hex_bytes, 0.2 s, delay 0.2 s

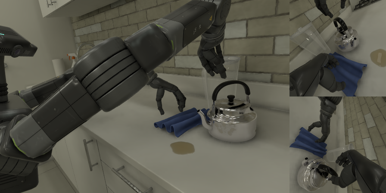R 214 139 619, 43 90 6, -15 0 99, 43, tips 15 18 124, 21 76 125, 4 76 125, -12 76 122, -28 78 109. L 71 289 730, 6 99 -15, -100 5 -2, 58, tips 15 -10 125, 21 -83 125, 4 -84 125, -12 -84 122, -27 -86 109. Camera 353, -4 29 96, 99 12 0

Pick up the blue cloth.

8037F88A5800800800A9B7FF8028098007EE8088007E58058007D58007FF7CF8007F181289B800800800648800800800800800800800800800800800800800800800
